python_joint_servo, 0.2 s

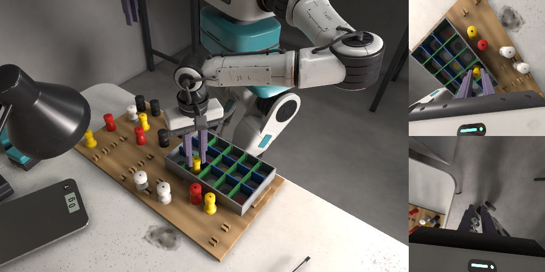R joints 90 69 -72 133 -78 103 -58, 319 -269 210, 0 0 -100, -84 -54 0, 24. L joints 91 72 -102 115 86 -80 -56, 392 341 77, -1 0 -100, 99 -16 -1, 23. Torso joints 307. Base. Camera 637 828 669, -36 -64 -68, -87 49 -1
right.servo_j([1.564, 1.210, -1.255, 2.316, -1.355, 1.799, -1.011])
right.gripper.move(0.024)
left.servo_j([1.595, 1.253, -1.784, 2.008, 1.500, -1.399, -0.971])
left.gripper.move(0.023)
torso.move(0.307)
base.move(0.000, 0.000, 0.000)

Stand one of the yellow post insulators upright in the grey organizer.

left.servo_j([1.578, 1.248, -1.791, 2.008, 1.478, -1.382, -0.962])
left.gripper.move(0.038)
